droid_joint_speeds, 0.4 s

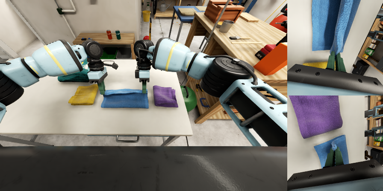R joints 110 3 -89 58 -77 100 -34, 509 -4 887, -40 -1 -91, -91 0 40, 4. L joints 109 35 -89 81 102 -102 -42, 501 221 888, -40 0 -92, -92 -1 40, 5. Torso joints 407. Base. Head 0 55. Camera 185 0 1302, 57 0 -82, 0 -100 0

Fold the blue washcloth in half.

[-0.12, -0.48, -0.08, -1.16, -0.04, 0.14, -0.66, 0.99, -0.13, -0.30, -0.03, -0.68, -0.04, -0.06, -0.39, 0.94, 0.000, 0.000, 0.000, 0.000, 0.00, 0.00]
